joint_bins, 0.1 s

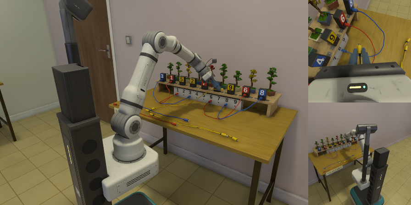R joints -8 26 91 -50 53 92, 694 -46 174, 37 -57 -74, -83 -56 1, 13. Torso joints 310. Base. Camera -370 -766 568, 57 74 -36, 78 -63 -4

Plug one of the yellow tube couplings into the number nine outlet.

132 127 132 126 114 117 0 128 128 128 128
